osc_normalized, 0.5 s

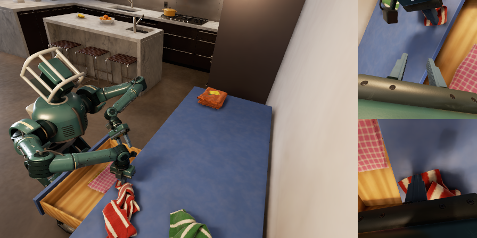R 502 -123 854, 0 1 -100, 100 9 0, 0. L 429 22 942, 70 -38 -61, -71 -23 -67, 41. Base. Camera 936 -701 1761, -25 78 -57, 93 36 10

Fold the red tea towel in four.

[-0.096, 0.019, 0.000, -0.008, -0.004, 0.027, 1.00, -0.092, -0.116, -0.118, 0.207, -0.298, -0.397, 0.25, 0.000, 0.000, 0.000]
